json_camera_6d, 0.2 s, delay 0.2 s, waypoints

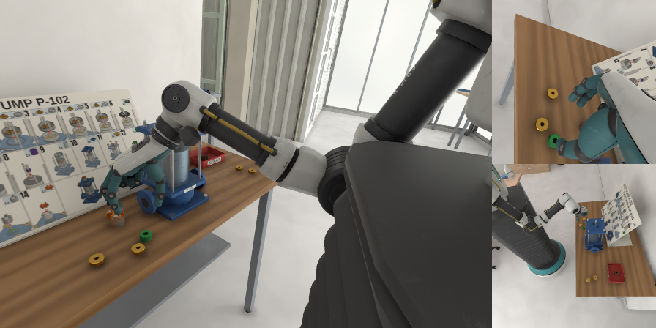R -216 78 538, -10 91 41, -93 6 -37, 57, tips 15 11 124, 24 83 125, 6 83 125, -10 40 66, -21 39 59. Base. Camera 435, 10 -90 -42
{"arm": {"position": [-0.216, 0.078, 0.538], "rotation": [0.359, 0.419, -0.834, -0.928, 0.065, -0.367], "gripper": 0.057, "thumb": [0.015, 0.011, 0.124], "index": [0.024, 0.083, 0.125], "middle": [0.006, 0.083, 0.125], "ring": [-0.010, 0.040, 0.066], "little": [-0.021, 0.039, 0.059]}, "base": [0.000, 0.000, 0.000]}

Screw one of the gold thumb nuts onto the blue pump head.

{"arm": {"position": [-0.223, 0.131, 0.551], "rotation": [0.451, 0.411, -0.792, -0.887, 0.105, -0.450], "gripper": 0.058, "thumb": [0.016, 0.010, 0.124], "index": [0.023, 0.084, 0.126], "middle": [0.006, 0.083, 0.125], "ring": [-0.010, 0.040, 0.066], "little": [-0.021, 0.039, 0.058]}, "base": [0.000, 0.001, 0.000]}
